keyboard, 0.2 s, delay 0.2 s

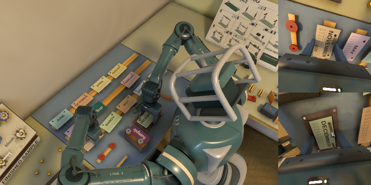R 68 1037 662, 0 100 1, -79 0 61, 67. L -187 1035 537, -1 100 1, -80 -1 61, 57. Base. Camera 1055, 2 79 61, 100 -3 0

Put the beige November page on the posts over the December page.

R> d4 r19 w22 L> d16 r26 w6 x1
